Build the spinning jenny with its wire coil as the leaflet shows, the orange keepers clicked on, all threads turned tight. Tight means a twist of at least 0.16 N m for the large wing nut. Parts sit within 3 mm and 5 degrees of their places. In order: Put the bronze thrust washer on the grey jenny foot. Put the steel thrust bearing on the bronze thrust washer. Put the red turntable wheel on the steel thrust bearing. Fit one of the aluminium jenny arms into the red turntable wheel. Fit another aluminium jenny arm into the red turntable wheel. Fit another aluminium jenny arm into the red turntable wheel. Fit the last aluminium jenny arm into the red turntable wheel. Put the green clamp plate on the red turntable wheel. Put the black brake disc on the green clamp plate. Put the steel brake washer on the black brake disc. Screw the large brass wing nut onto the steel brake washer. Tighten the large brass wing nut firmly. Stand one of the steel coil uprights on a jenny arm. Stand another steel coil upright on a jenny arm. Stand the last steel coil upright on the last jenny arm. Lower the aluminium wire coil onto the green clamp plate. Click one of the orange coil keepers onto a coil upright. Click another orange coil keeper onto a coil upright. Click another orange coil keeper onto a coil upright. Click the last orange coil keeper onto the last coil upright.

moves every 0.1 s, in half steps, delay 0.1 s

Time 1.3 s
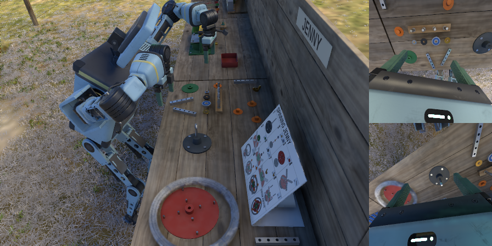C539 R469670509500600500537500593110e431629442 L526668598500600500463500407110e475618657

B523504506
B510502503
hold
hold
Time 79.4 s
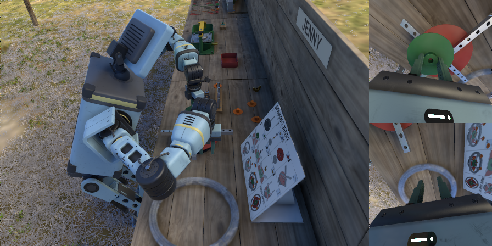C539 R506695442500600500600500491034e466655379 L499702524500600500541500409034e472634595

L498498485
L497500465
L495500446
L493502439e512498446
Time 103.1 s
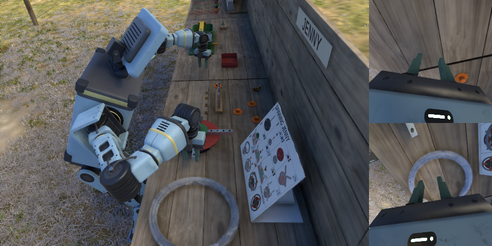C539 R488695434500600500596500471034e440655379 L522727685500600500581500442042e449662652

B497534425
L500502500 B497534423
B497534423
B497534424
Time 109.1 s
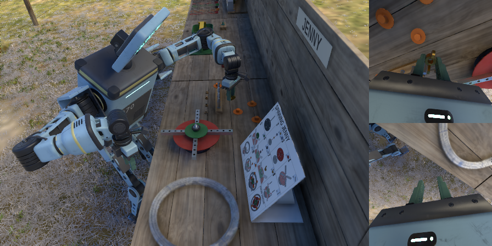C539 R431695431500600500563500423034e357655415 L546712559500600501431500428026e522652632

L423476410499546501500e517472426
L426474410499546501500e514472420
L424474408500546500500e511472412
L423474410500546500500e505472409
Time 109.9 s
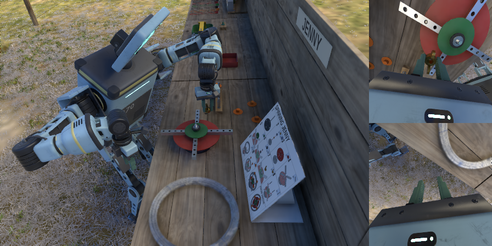C539 R431695431500600500564500423034e357654415 L511701519500600501400500491026e525639594

L442504433499534499500e486500424
L470522464499518501500e493506458
L492526488499506501500e501512484
hold
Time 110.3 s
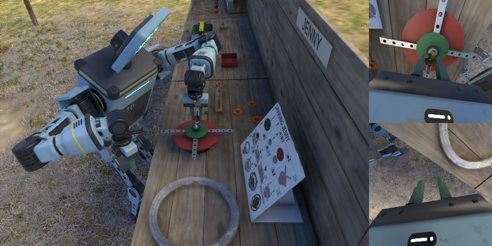C539 R431695431500600500564500423034e357655415 L499701505500600501401500516026e522639578

hold
hold
hold
L495504509
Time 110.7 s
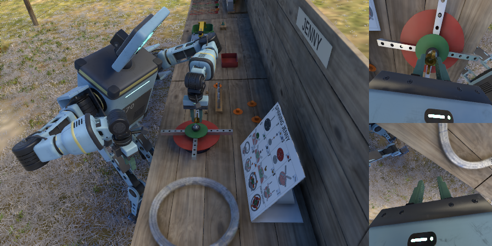C539 R431695431500600500564500423034e357654416 L499703504500600500401500516026e523640578

L488510516
L491518513
L496522504
L500524500
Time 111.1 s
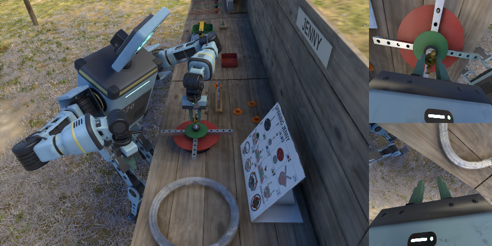C539 R431695431500600500564500423034e357654415 L497705507500600500401500516026e523641579

L500522500
L500518500
L500514500
L499508499
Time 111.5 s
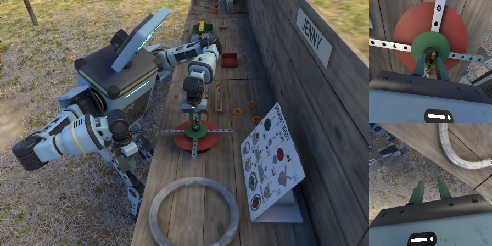C539 R431695431500600500564500423034e357654415 L497710507500600500401500516026e524643578

hold
L500502500
hold
L500502500500508500500
L500502500500542500500e500500500
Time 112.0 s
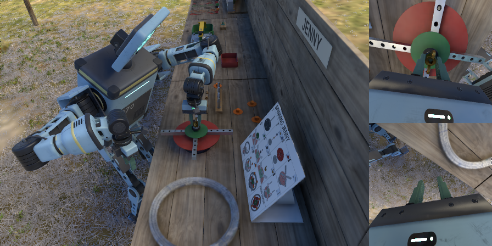C539 R431695431500600500564500423034e357654416 L497711507500600500401500516026e524644578

L500500500500580500500
L500500500500598500500
L500500500499602499500e504514501
L500500500499600499500
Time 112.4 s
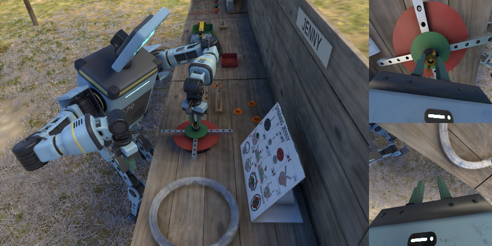C539 R431695431500600500564500423034e357655415 L497711507500600501422499562026e525646578

L500500500499600499500
L500500500499602499500e503512500
L500500500499600499500
L500500500499602499500e503510500
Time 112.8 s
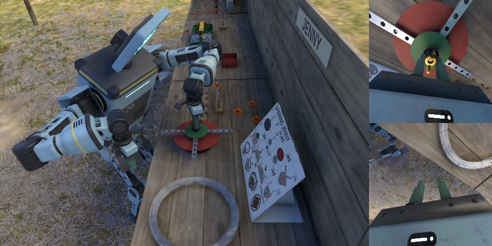C539 R431695431500600500564500423034e357655415 L497711507500600501486499599026e526649578

L500500500499594499500
L500500500499558499500
hold
L500500500499504501500
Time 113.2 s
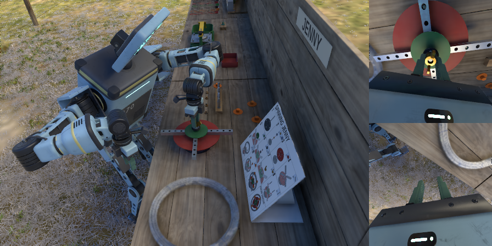C539 R431695431500600500564500423034e357655415 L497711507501600500547499588026e526651578

hold
hold
L500500500500500500536
hold
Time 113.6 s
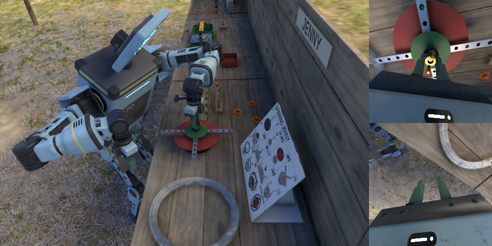C539 R431695431500600500564500423034e357655415 L497711507501600500549499587026e526651578

hold
hold
hold
hold
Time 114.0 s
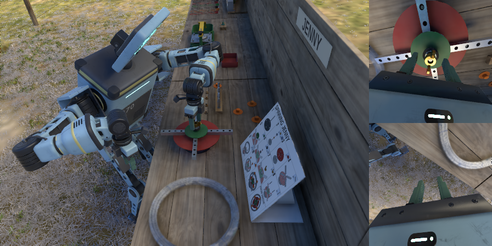C539 R431695431500600500564500423034e357655415 L497711507501600500549499587062e526651578

L499498499
L494486492
L494474483500498503500
L508480480500488503500
L526494475500478500500e495492487
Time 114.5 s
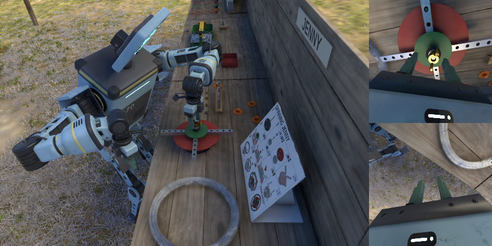C539 R431695431500600500564500423034e357655415 L497707504500600500548500588062e526650577

L531502461500468500500e492494473
L525502447500460500500e486498460
L499502442500454500500e481498447
L472500447500452500500e478496447
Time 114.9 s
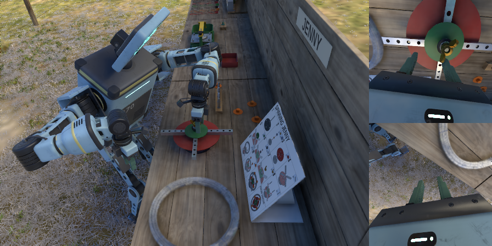C539 R431695431500600500564500423034e357655415 L502708495500600500523500597062e524649571

L454500476500450500500e482488467
L448500509499450499500
L464498545499450499500
L489500568500450500500
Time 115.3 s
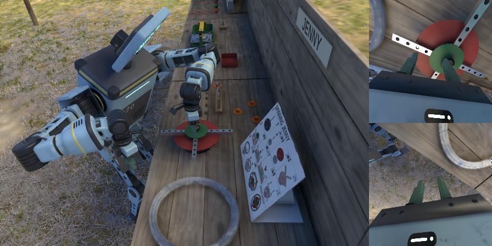C539 R431695431500600500564500423034e357655415 L492707492501600500486500599062e520647564

L524500571501450501500
L553500563501450501500e521496571
L575502537501450501500e514494556
L581502507501450501500e507500528
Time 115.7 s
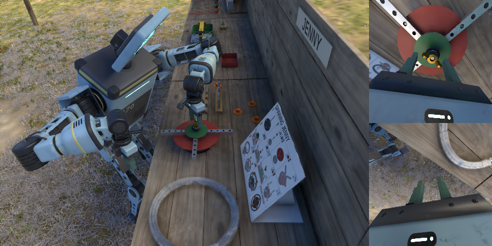C539 R431695431500600500564500423034e357655415 L500708506500600500449500586062e525645578

L568500473500450500500
L546500450501450499500
L510502444501452499500
L477502451500450500500
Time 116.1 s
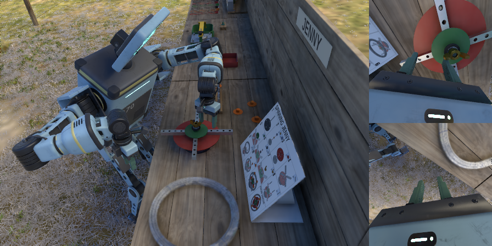C539 R431695431500600500564500423034e357655415 L512708500500600501421499561062e525646577

L450500478500450500500e486484474
L437500510500452500500e491478495
L444500543500450500500e501474528
L462500571500450500500
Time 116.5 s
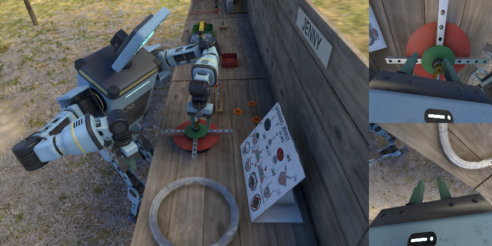C539 R431695431500600500564500423034e357654415 L501708498500600500404500528062e522643571

L495498582500450500500
L524500580501450501500
L550500557501450501500
L566502528500450500500e506502544
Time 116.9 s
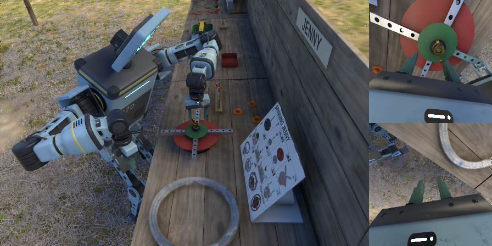C539 R431695431500600500564500423034e357655415 L502708514500600500401500489062e525640585

L561502493500450500500e500500506
L541500464500450500500e496498472
L508500447500450500500e489492447
L474500446500452500500
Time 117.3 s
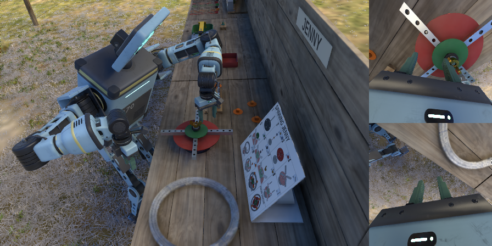C539 R431695431500600500564500423034e357655416 L513708511500600500412500453062e525640588

L443500464500452500500
L425500490500450500500
L420500524500450500500e487470499
L434500554499450501500e493468529
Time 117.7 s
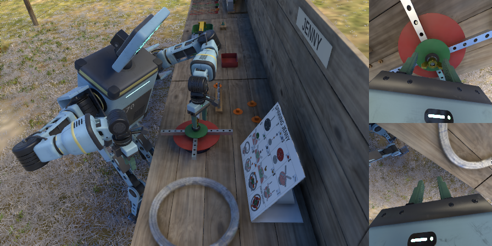C539 R431695431500600500564500423034e357655415 L500708506500600500435501424062e522637579

L465500571499450501500
L496502575501450501500
L528502558501450501500
L548500533501450501500
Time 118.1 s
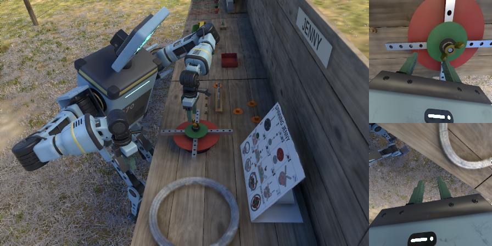C539 R431695431500600500564500423034e357655415 L495709521500600500469500405062e522632588

L551500495501450501500e500498511
L542500463500450500500e495494473
L514502437500450500500e489492444
L483502430500452500500
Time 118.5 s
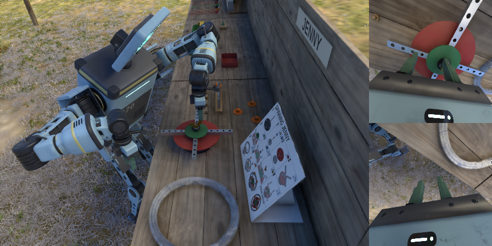C539 R431695431500600500564500423034e357654416 L504708518500600500507500400062e522632592

L451500444500450500500
L428498466500452500500
L435500491500460500500
L452500505500470500500
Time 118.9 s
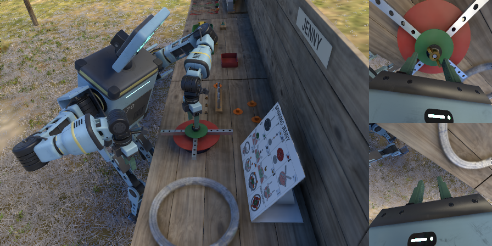C539 R431695431500600500564500423034e357655415 L493709508500600501542500409062e517628578

L472500510500480500500
L486500509499486501500
L511500500e500496506
L535502492500498500500
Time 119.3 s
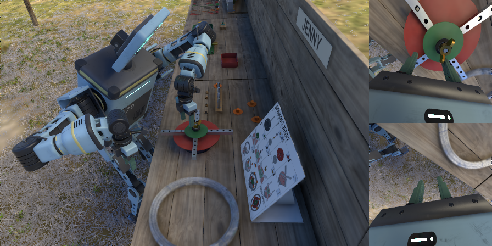C539 R431695431500600500564500423034e357655415 L488709510500600500555500416062e515625576

L546506485
L545512487
L527516492
L508520497
